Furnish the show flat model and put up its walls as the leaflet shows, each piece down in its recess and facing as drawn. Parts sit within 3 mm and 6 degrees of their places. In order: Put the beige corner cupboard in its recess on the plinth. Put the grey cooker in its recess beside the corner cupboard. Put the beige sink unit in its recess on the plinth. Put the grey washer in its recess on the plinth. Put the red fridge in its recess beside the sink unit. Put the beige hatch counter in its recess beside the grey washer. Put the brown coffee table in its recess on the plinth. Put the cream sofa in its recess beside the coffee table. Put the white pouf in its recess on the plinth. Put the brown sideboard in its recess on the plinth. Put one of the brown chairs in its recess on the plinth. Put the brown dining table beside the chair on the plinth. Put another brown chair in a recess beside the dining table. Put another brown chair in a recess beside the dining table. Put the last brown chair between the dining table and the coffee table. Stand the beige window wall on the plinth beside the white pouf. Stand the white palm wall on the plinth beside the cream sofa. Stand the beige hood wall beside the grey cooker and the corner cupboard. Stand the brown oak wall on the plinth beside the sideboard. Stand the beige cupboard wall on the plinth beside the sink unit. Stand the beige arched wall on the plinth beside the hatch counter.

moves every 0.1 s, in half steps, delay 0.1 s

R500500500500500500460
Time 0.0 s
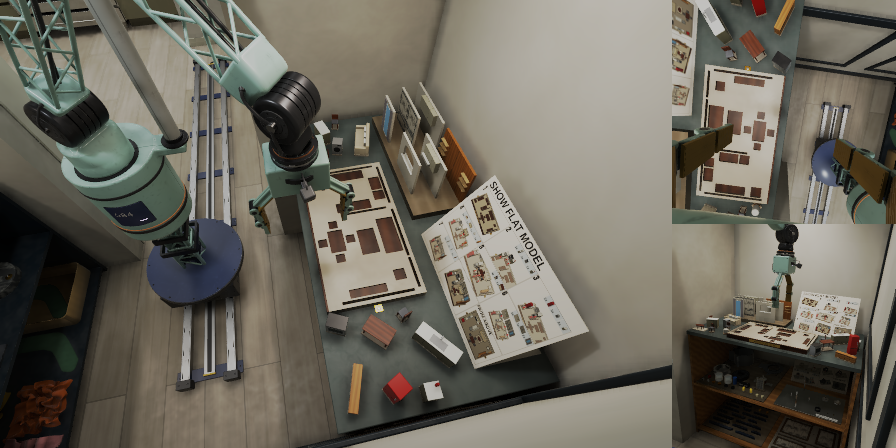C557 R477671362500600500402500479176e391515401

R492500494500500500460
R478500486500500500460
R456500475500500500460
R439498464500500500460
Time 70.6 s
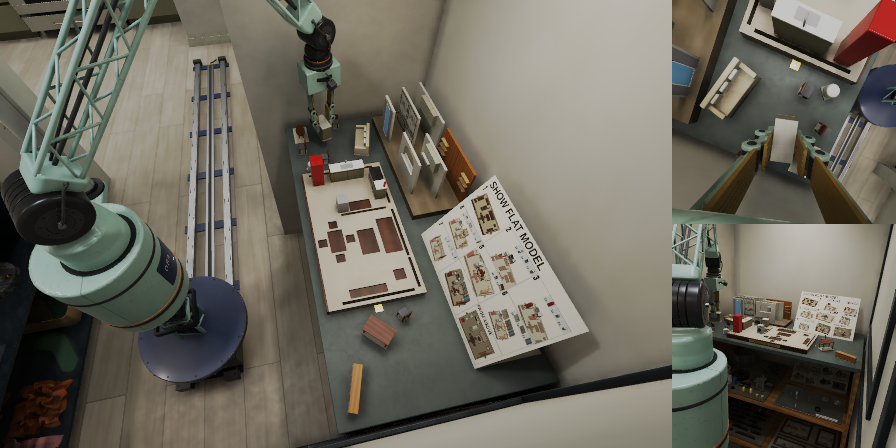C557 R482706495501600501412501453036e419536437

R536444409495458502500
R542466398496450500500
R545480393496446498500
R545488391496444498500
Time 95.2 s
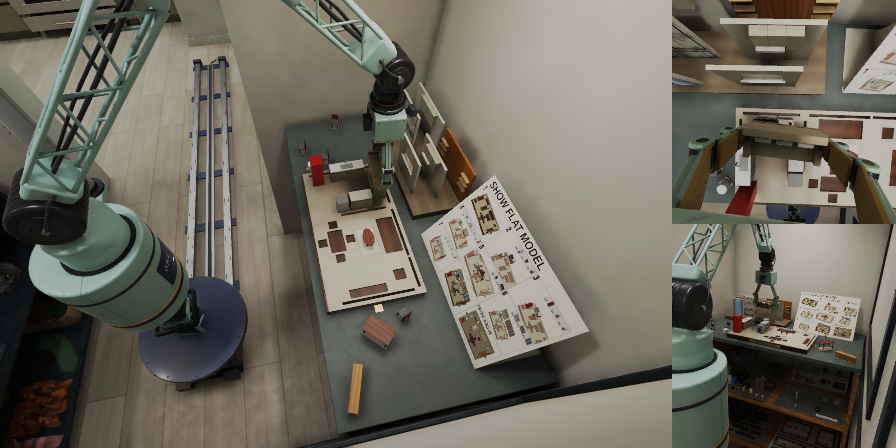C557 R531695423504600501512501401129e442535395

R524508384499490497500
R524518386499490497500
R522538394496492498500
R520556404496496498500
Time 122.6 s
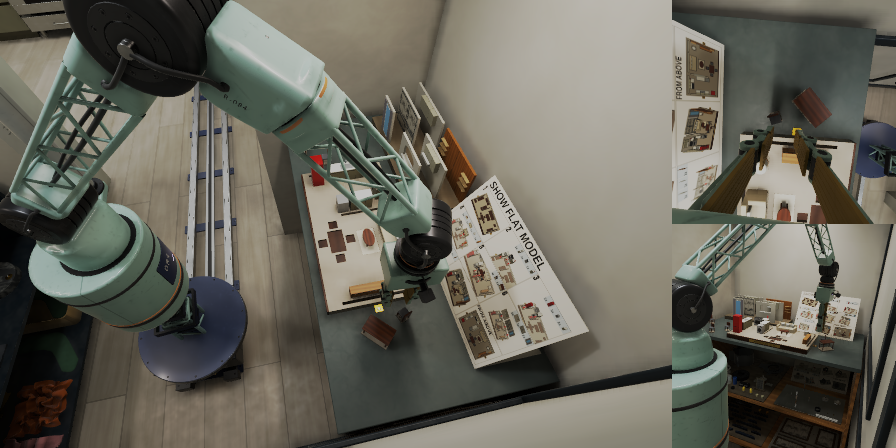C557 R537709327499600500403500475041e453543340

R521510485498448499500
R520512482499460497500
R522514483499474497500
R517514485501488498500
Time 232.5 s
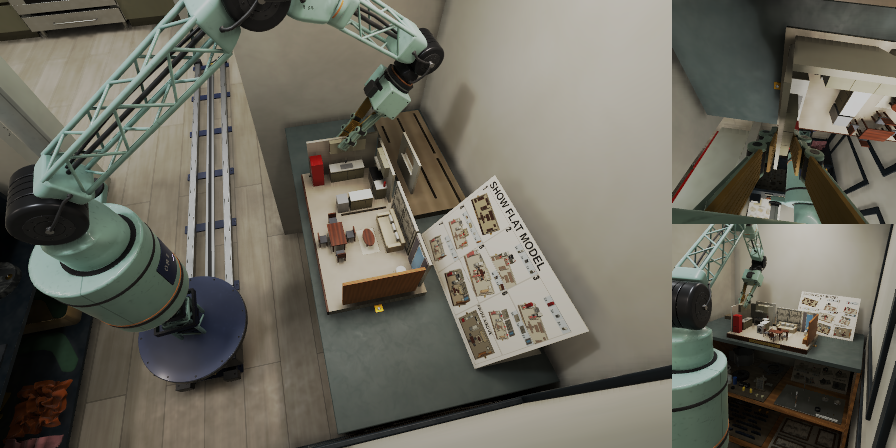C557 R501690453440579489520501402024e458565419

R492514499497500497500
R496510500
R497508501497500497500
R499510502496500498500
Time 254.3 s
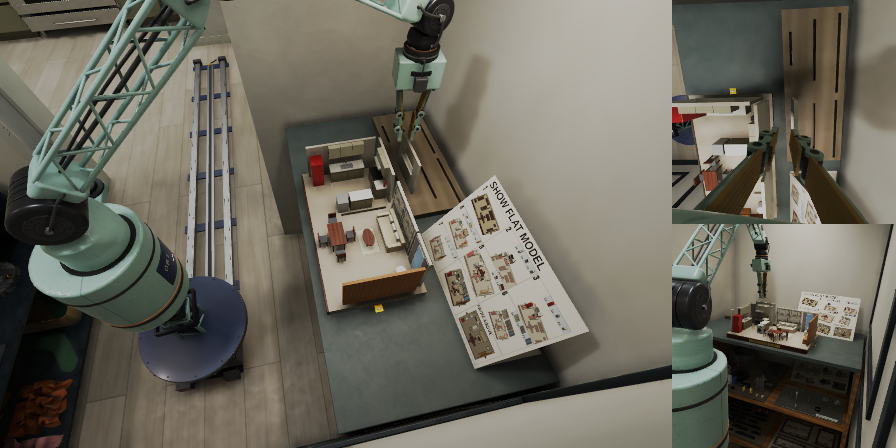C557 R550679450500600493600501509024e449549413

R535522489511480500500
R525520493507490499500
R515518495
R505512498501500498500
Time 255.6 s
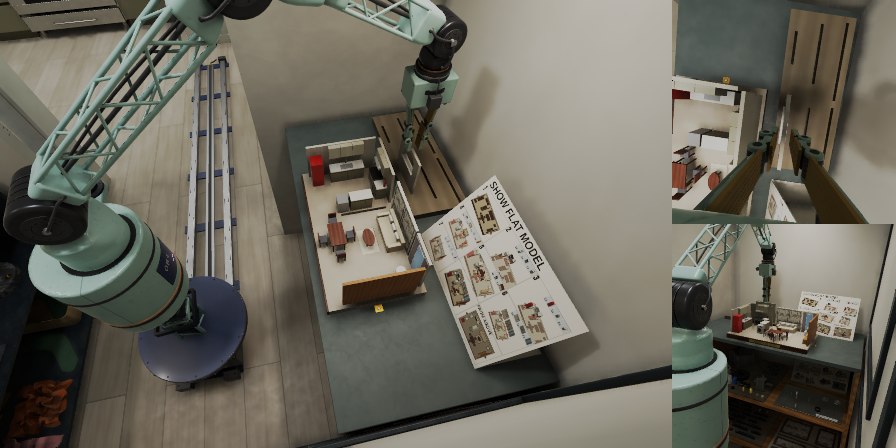C557 R556689447500600500597500522024e456556408

R501544503
R499528502
R498518499
hold
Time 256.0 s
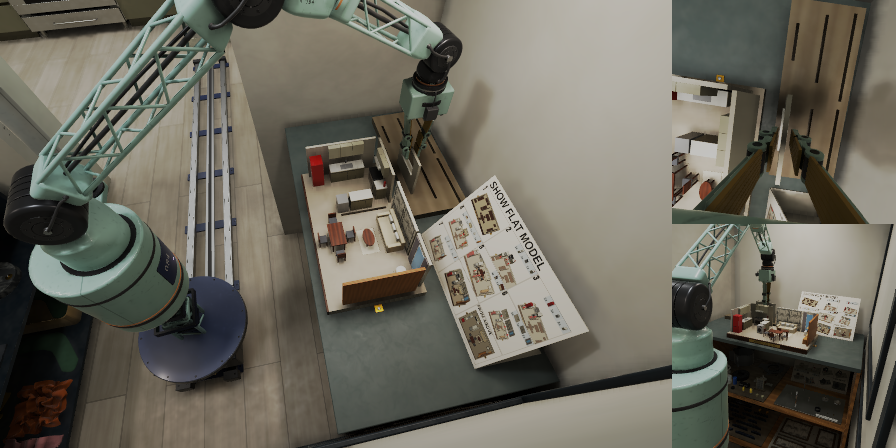C557 R556696448500600500597500522024e458559409

R500500500
hold
R500502500500500500476
hold
hold
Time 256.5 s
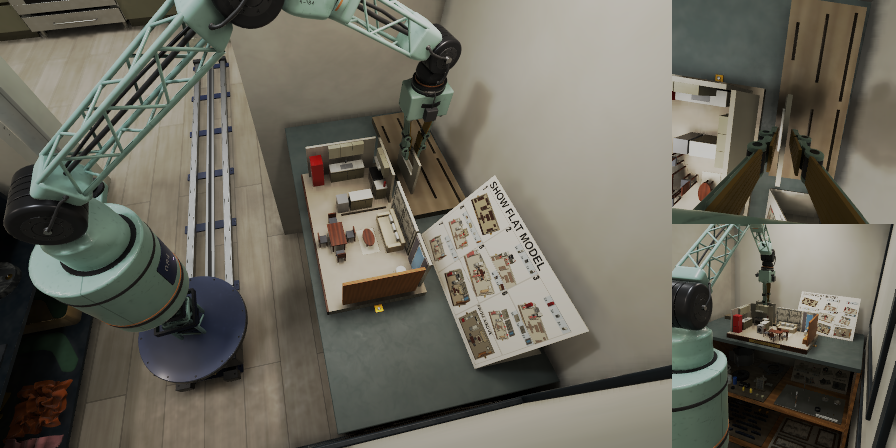C557 R556697448500600500597500522022e458559409

hold
hold
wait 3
R500488500
R500474500
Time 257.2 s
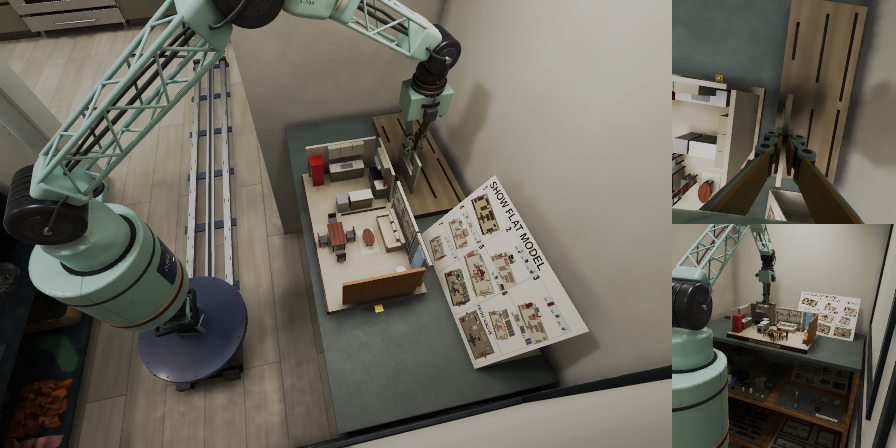C557 R556697448500600500597500522006e458559409

R500464500
R500462500
R500454500
R498436499
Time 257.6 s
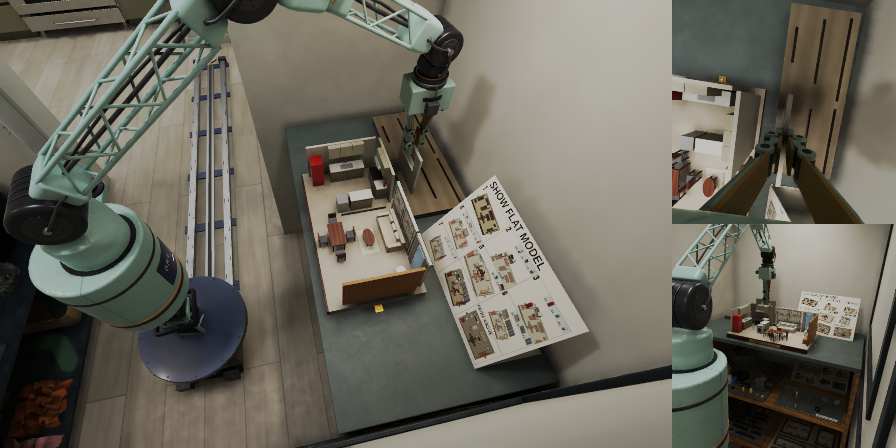C557 R556691448500600500597500522006e456556409

R496416498
R491402496
R482392490500504500500
R474392485499510502500
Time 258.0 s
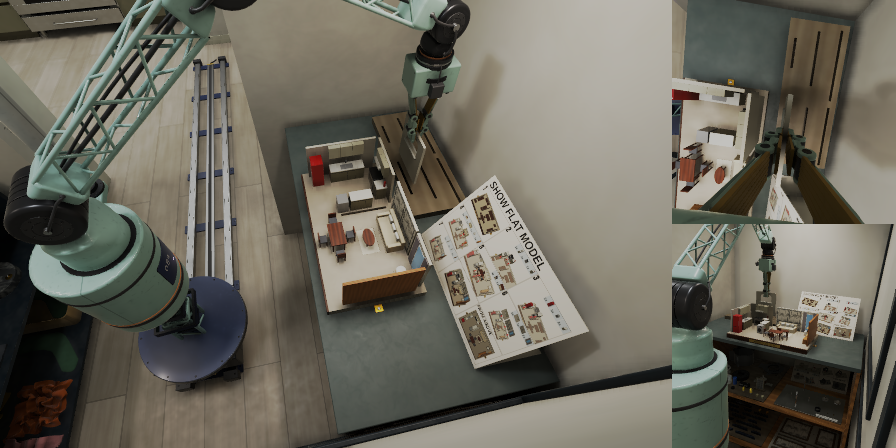C557 R555672447501600500597499522006e449546406

R466404477501528503500
R459420474501544503500
R450440468501554503500
R445452466501556503500
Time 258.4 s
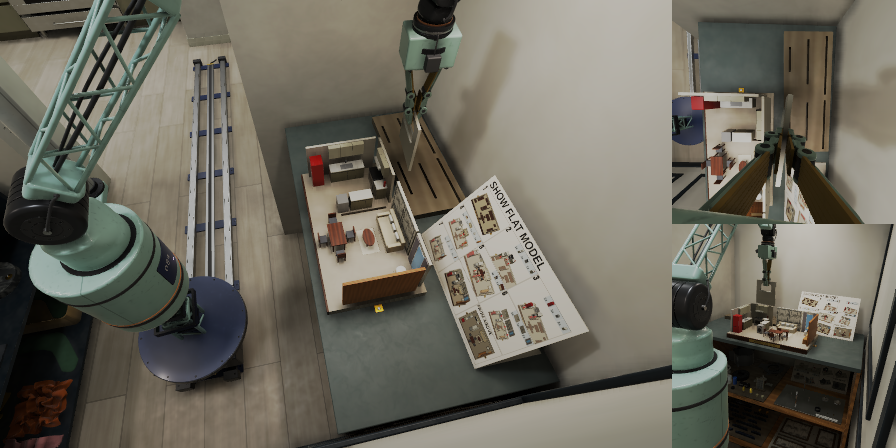C557 R547653443501600501600499500006e439534400

R442472463500558504500
R437482459500558504500
R435490458498558504500
R434492455499558502500
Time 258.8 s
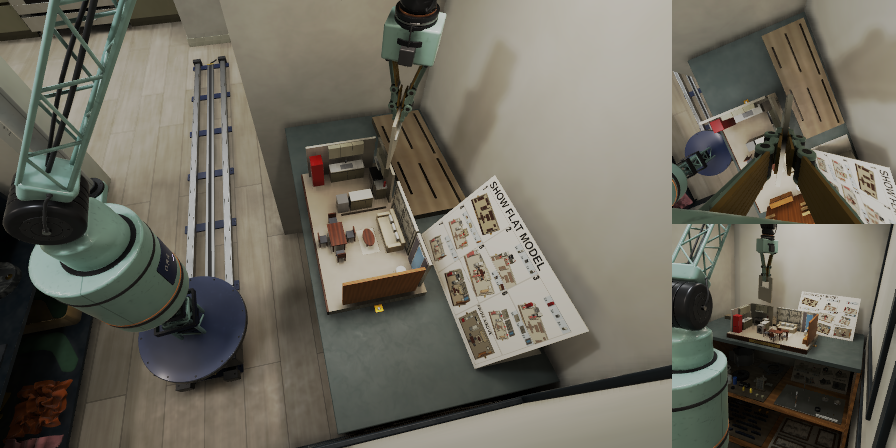C557 R537648436502600502593499464006e430525396

R438492452499558502500
R442490448501556503500
R450488442501556503500
R459492437498558504500
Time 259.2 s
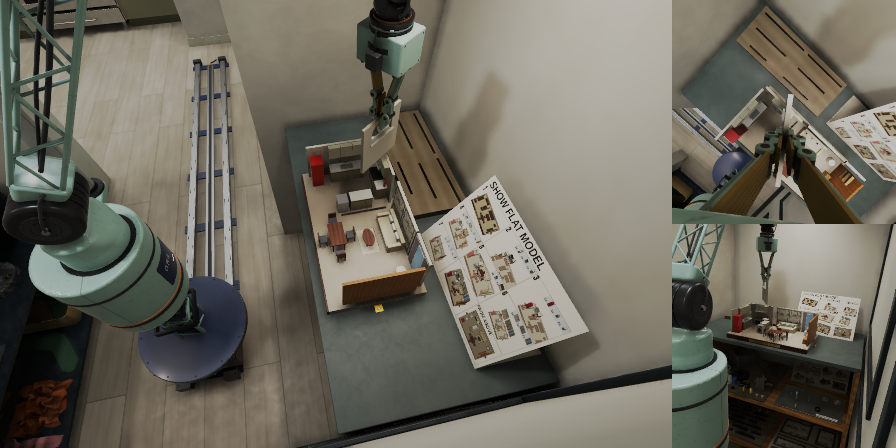C557 R523646425503600502567500426006e416514388

R474512442498558504500
R487542449498556504500
R496576464499546502500
R497598475498536499500
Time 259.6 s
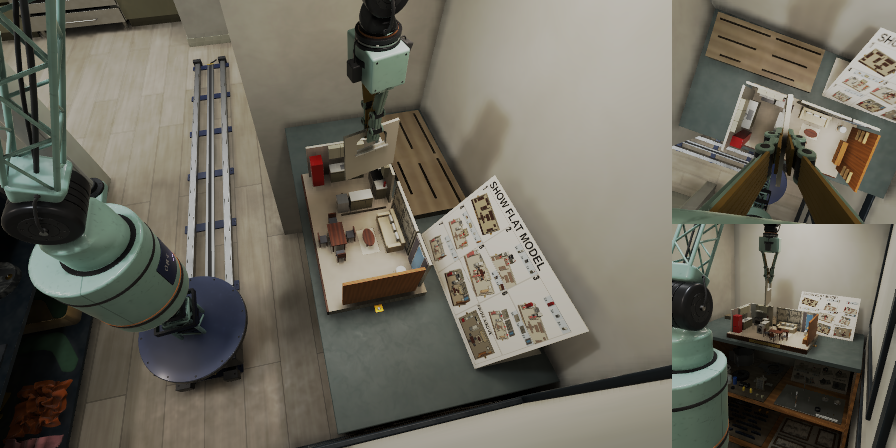C557 R518649415503600502537501407006e414512384

R499608487498520499500
R499610491
R499602493
R500590496
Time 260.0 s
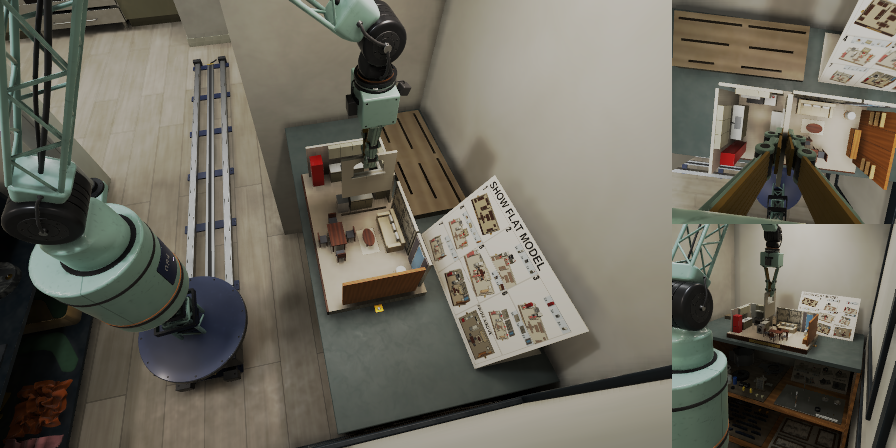C557 R517673411502600501520500402006e425519385

R498568499
R500550500
R498532499
R500522500
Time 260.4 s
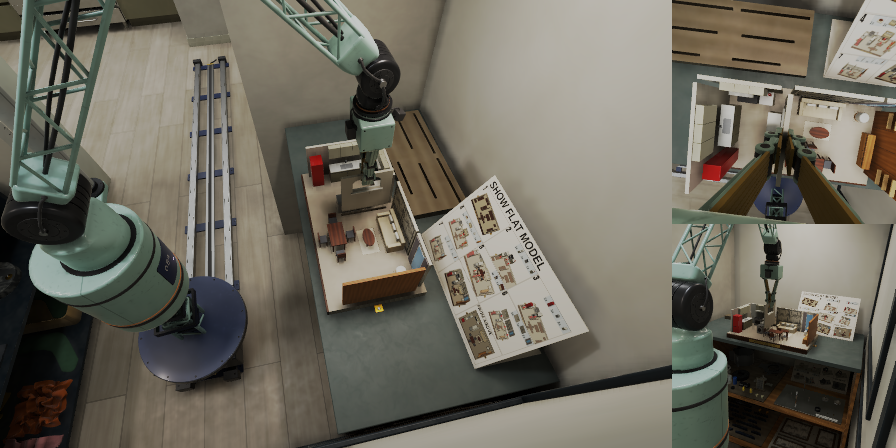C557 R517686410502600501521500402006e430523387

R500514500
R500510500
hold
hold
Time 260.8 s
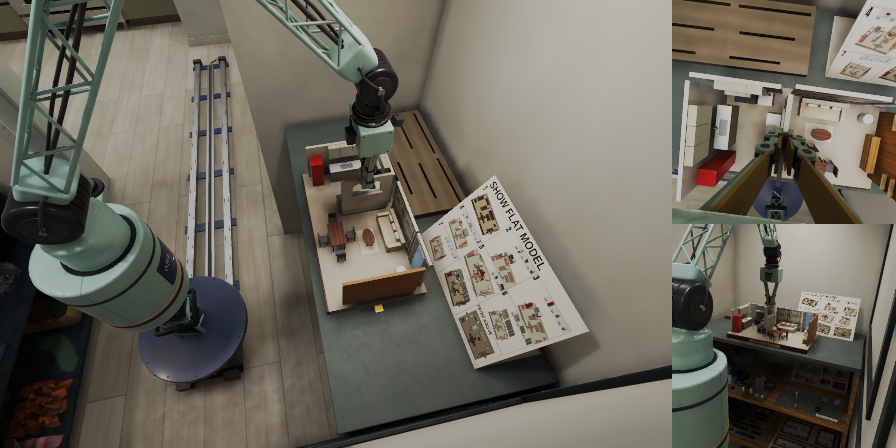C557 R517689410502600501521500402006e432524387

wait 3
R500500500
R500504500503500499500
R500506500
R500508500
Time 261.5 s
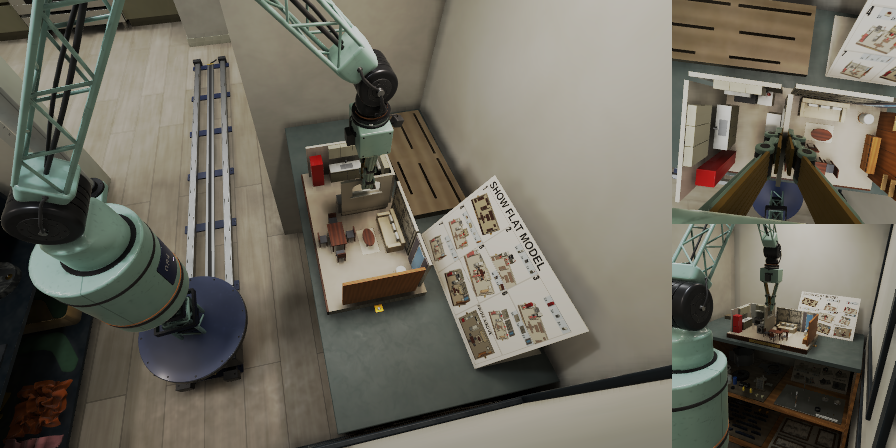C557 R517690410503600502521501402006e432524387

R499508502
R497506501
R496502500
R494500498
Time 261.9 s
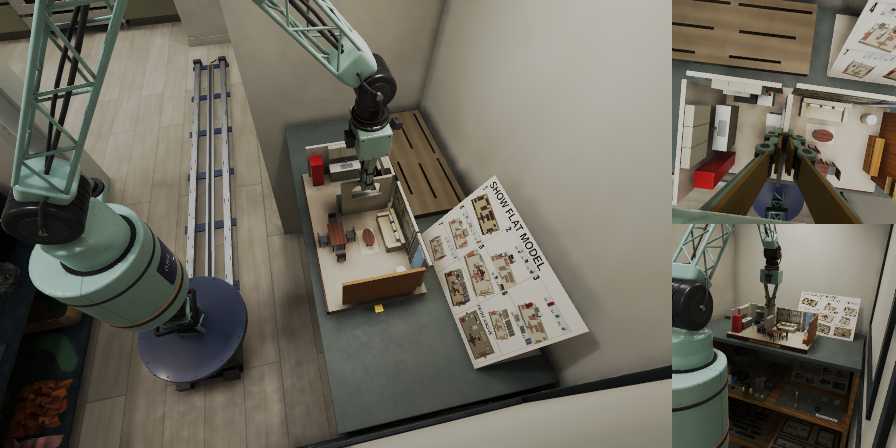C557 R517692410503600502521501402006e433525387

R494502498
R496506498
R500508500501500503500
R504508502500500504500
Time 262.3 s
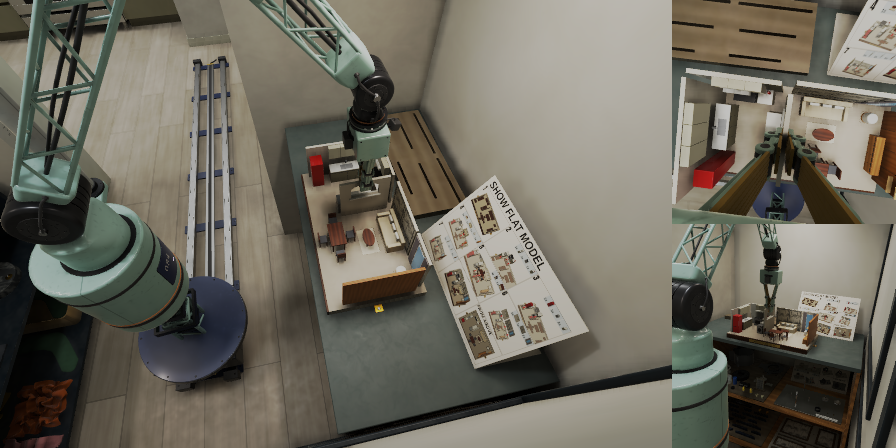C557 R516692410503600502521501402006e433525387

R506508502500500506500
R507510503
R506510500498500504500
R504510500
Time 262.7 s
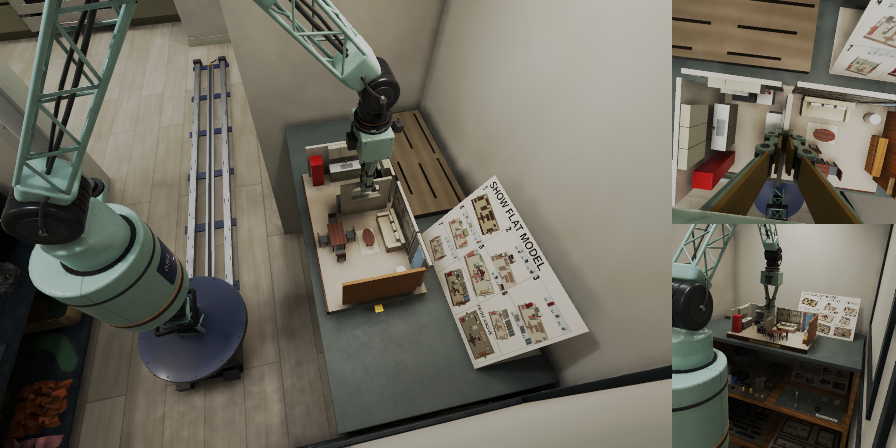C557 R518694410500600501521502402006e436528388

R502510501
R500510500501500498500
R500508500
hold
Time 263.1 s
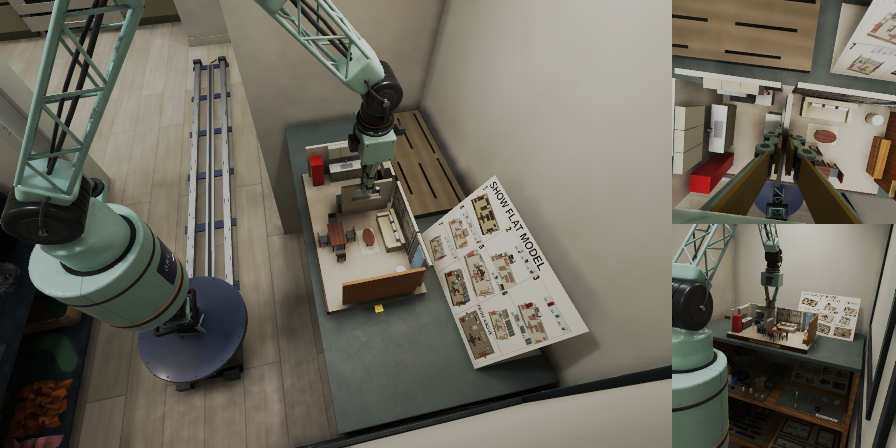C557 R518697410499600501521501402006e437529388

hold
R500502500500500500511
hold
hold
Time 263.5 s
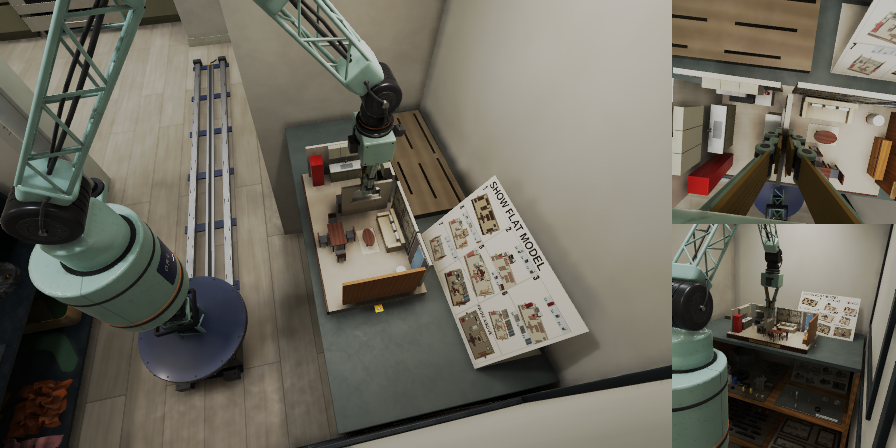C557 R518697410499600501521502402013e438529388

hold
hold
hold
hold
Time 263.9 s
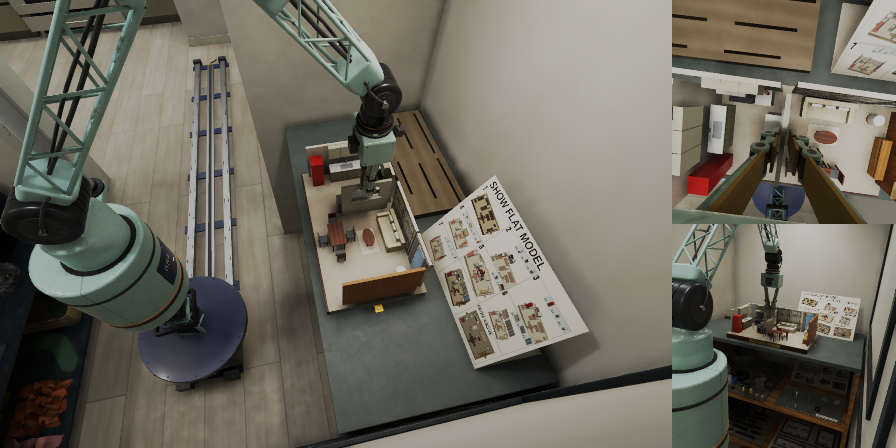C557 R518697410499600501521502402017e438529388

hold
R500482500
R500462500500500500540
R500434500500500500540
R496418500500500500540
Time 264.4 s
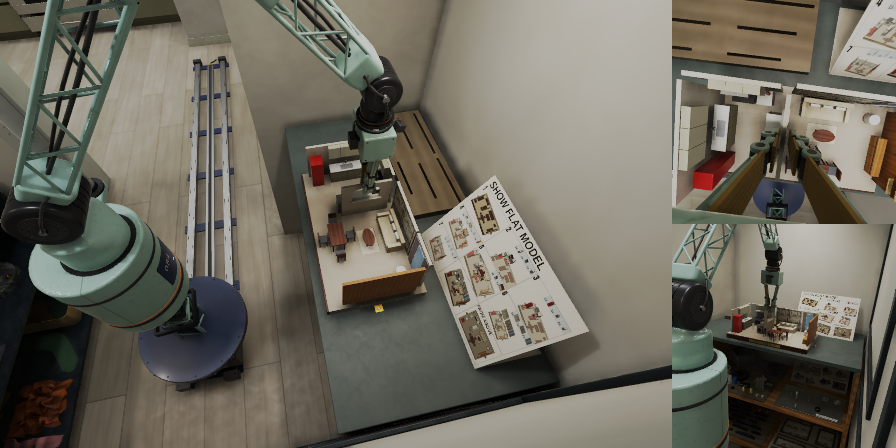C557 R518690410500600501521502402018e434526387

R482404497500500500540
R460402492500500500540
R436424486499500502540
R423448483499500502534
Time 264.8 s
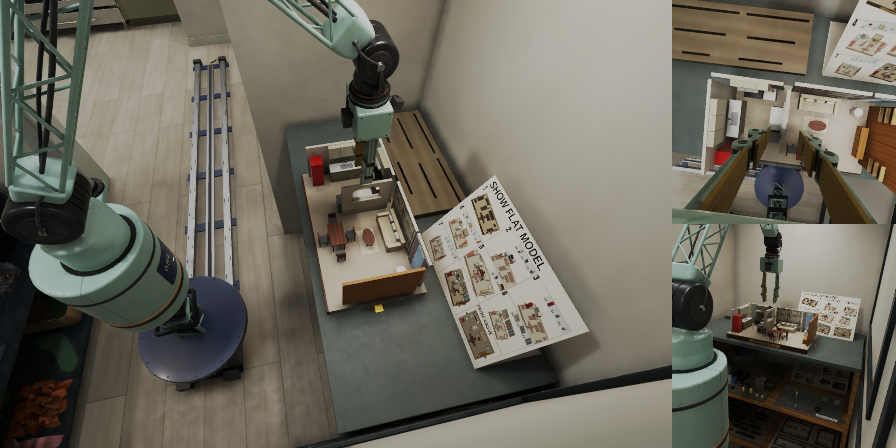C557 R511671409501600502521501402057e420515383

R426472484
R443482487
R462490493
R474494494
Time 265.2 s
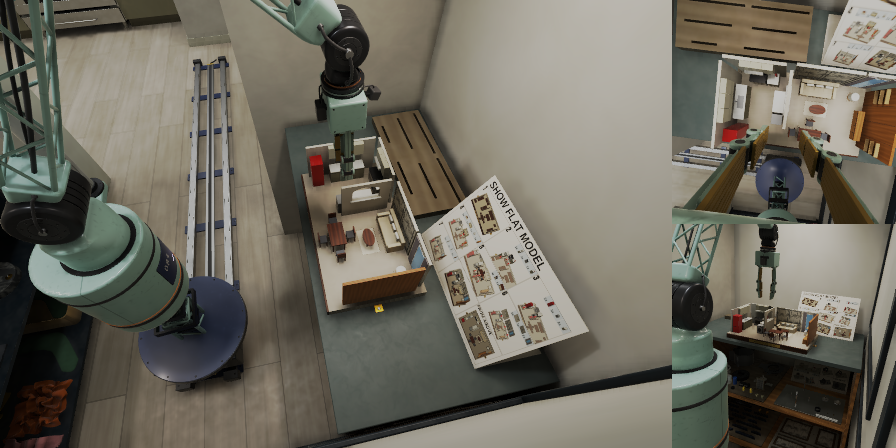C557 R499667407501600502521501402075e408508381

R483496495
R490500498
R494500500
R498500499
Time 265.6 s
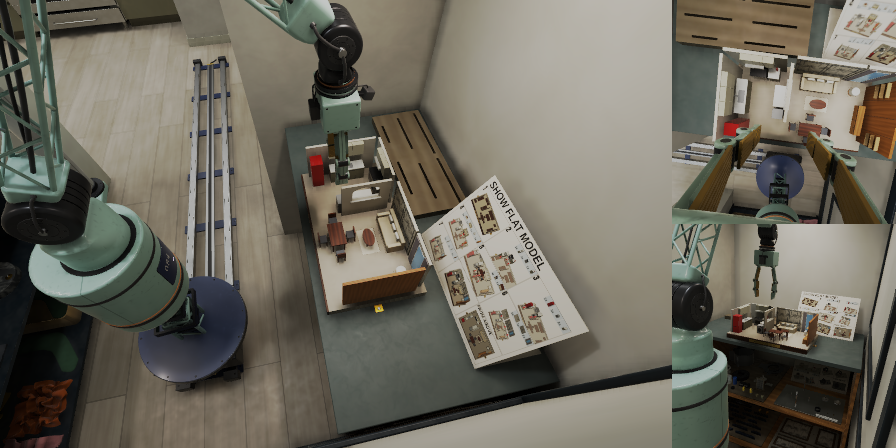C557 R496666406500600502521501402090e407507380

hold
hold
hold
hold
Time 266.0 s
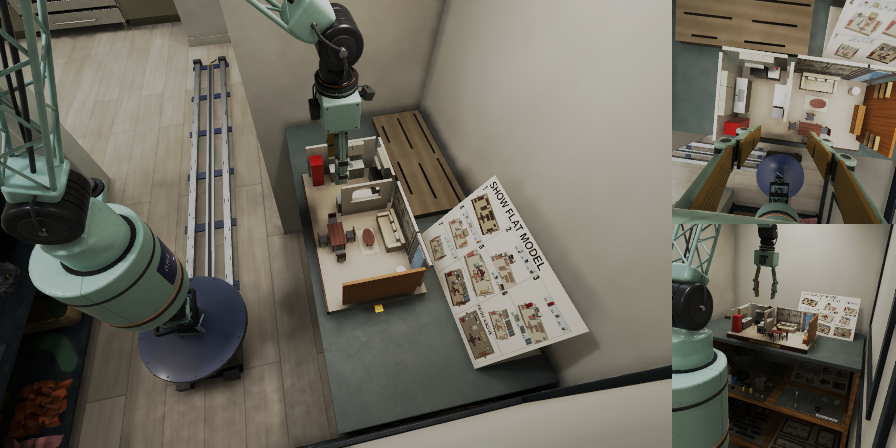C557 R496666406500600501521501402090e407507380

hold
hold
hold
hold
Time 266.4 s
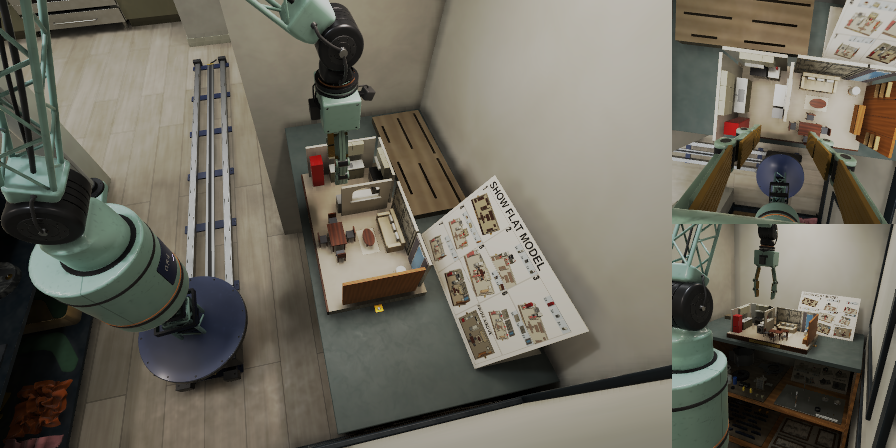C557 R496666406500600501521501402090e407507380

hold
hold
hold
hold
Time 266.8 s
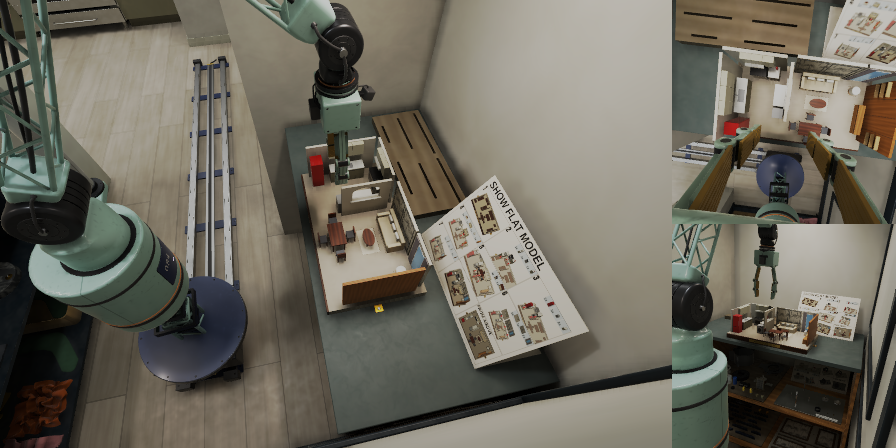C557 R496666406500600501521501402090e407507380

done
